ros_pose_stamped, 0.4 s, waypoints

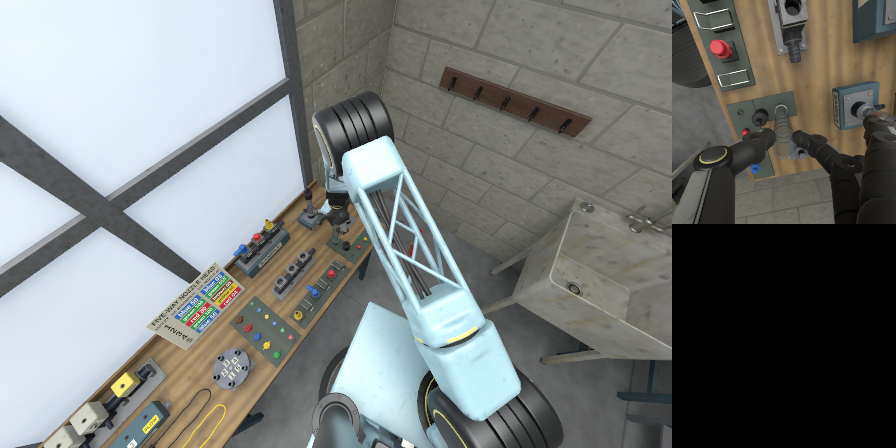R 523 498 176, 1 4 -100, 42 90 4, 20, tips 0 -23 174, 30 108 170, 0 21 177, -30 108 170. Base. Head 27 59. Camera 1 234 1171, 46 23 -86, 45 -89 0
pose: {position: {x: 0.5230, y: 0.4979, z: 0.1762}, orientation: {x: 0.217, y: 0.976, z: 0.020, w: 0.002}}
gripper: {position: 0.0200}
thumb: {thumb_x: 0.0000, thumb_y: -0.0227, thumb_z: 0.1745}
index: {index_x: 0.0303, index_y: 0.1082, index_z: 0.1699}
middle: {middle_x: 0.0000, middle_y: 0.0206, middle_z: 0.1771}
ring: {ring_x: -0.0303, ring_y: 0.1081, ring_z: 0.1699}
base: {forward: 0.0000, left: 0.0000, turn_left: 0.000}
head: {pan: 0.464, tilt: 1.031}

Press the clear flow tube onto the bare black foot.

pose: {position: {x: 0.5874, y: 0.4991, z: 0.2073}, orientation: {x: 0.217, y: 0.976, z: 0.020, w: 0.002}}
gripper: {position: 0.0050}
thumb: {thumb_x: 0.0000, thumb_y: 0.0106, thumb_z: 0.1565}
index: {index_x: 0.0303, index_y: 0.1021, index_z: 0.1735}
middle: {middle_x: 0.0000, middle_y: -0.0315, middle_z: 0.1442}
ring: {ring_x: -0.0303, ring_y: 0.1021, ring_z: 0.1735}
base: {forward: 0.0003, left: 0.0000, turn_left: 0.000}
head: {pan: 0.462, tilt: 1.031}
